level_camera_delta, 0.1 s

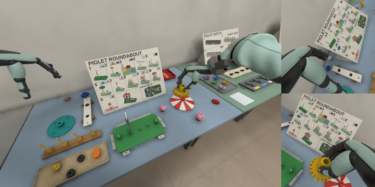R 159 261 321, -38 91 -19, -43 0 90, 17, tips 13 24 105, 20 54 105, 5 54 105. L -299 165 241, 0 100 0, -18 0 -98, 81, tips 13 10 103, 20 -89 104, 5 -90 105. Base. Head 11 26. Camera 468, -3 67 74, 100 5 0

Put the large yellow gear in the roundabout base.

R500500500500500500485t501509498i499496499m500495498 L501500500500500500500 B498518487
